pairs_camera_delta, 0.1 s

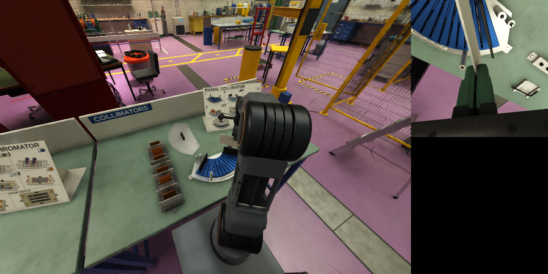R 160 6 686, 0 70 71, 35 -67 66, 1. Base. Camera 675, 0 -71 -71

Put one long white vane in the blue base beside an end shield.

position x=+22 y=+23 z=+12 rotation rx=+0.0 ry=+2.1 rz=+1.4 grip=-1 | base forward=+0 left=+0 turn_left=+0.0
